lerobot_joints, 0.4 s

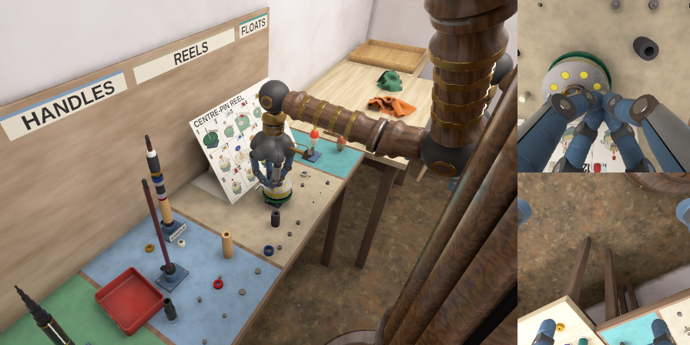R joints 37 27 -88 104 28 -104 -32, 505 7 185, 0 0 -100, 0 100 0, 195, tips 0 -110 179, 109 0 179, 0 109 179, -109 0 179. L joints -55 28 124 112 -23 -95 -45, 345 501 112, 0 0 -100, -87 -50 0, 1, tips 0 9 180, 12 -1 181, 0 -11 181, -12 -1 180. Torso joints 566. Base. Camera -391 301 764, 74 24 -63, 31 -95 0
{"right_j1.pos": 36.8, "right_j2.pos": 27.1, "right_j3.pos": -87.9, "right_j4.pos": 104.5, "right_j5.pos": 27.9, "right_j6.pos": -103.8, "right_j7.pos": -31.9, "right_grip.pos": 100, "right_thumb_x.pos": 0.0, "right_thumb_y.pos": -109.6, "right_thumb_z.pos": 178.9, "right_index_x.pos": 109.4, "right_index_y.pos": 0.0, "right_index_z.pos": 179.0, "right_middle_x.pos": 0.0, "right_middle_y.pos": 109.4, "right_middle_z.pos": 179.0, "right_ring_x.pos": -109.4, "right_ring_y.pos": 0.0, "right_ring_z.pos": 179.0, "left_j1.pos": -54.7, "left_j2.pos": 28.4, "left_j3.pos": 124.3, "left_j4.pos": 112.2, "left_j5.pos": -23.0, "left_j6.pos": -94.8, "left_j7.pos": -45.2, "left_grip.pos": 1, "left_thumb_x.pos": 0.0, "left_thumb_y.pos": 9.4, "left_thumb_z.pos": 180.4, "left_index_x.pos": 11.6, "left_index_y.pos": -0.6, "left_index_z.pos": 180.8, "left_middle_x.pos": -0.1, "left_middle_y.pos": -11.2, "left_middle_z.pos": 181.0, "left_ring_x.pos": -12.1, "left_ring_y.pos": -0.7, "left_ring_z.pos": 180.4, "t1.pos": 565.6, "forward.pos": 0.0, "left.pos": 0.0, "turn_left.pos": 0.0}

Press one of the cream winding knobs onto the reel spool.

{"right_j1.pos": 36.6, "right_j2.pos": 27.2, "right_j3.pos": -87.7, "right_j4.pos": 104.4, "right_j5.pos": 27.9, "right_j6.pos": -103.8, "right_j7.pos": -31.9, "right_grip.pos": 100, "right_thumb_x.pos": 0.0, "right_thumb_y.pos": -109.6, "right_thumb_z.pos": 178.9, "right_index_x.pos": 109.4, "right_index_y.pos": 0.0, "right_index_z.pos": 179.0, "right_middle_x.pos": 0.0, "right_middle_y.pos": 109.4, "right_middle_z.pos": 179.0, "right_ring_x.pos": -109.4, "right_ring_y.pos": 0.0, "right_ring_z.pos": 179.0, "left_j1.pos": -54.6, "left_j2.pos": 28.2, "left_j3.pos": 124.6, "left_j4.pos": 110.8, "left_j5.pos": -22.7, "left_j6.pos": -93.6, "left_j7.pos": -45.1, "left_grip.pos": 0, "left_thumb_x.pos": 0.0, "left_thumb_y.pos": -0.6, "left_thumb_z.pos": 175.4, "left_index_x.pos": -1.4, "left_index_y.pos": 0.4, "left_index_z.pos": 173.8, "left_middle_x.pos": -0.1, "left_middle_y.pos": 1.8, "left_middle_z.pos": 174.0, "left_ring_x.pos": -0.1, "left_ring_y.pos": 0.3, "left_ring_z.pos": 174.3, "t1.pos": 565.4, "forward.pos": 0.0, "left.pos": 0.0, "turn_left.pos": 0.0}
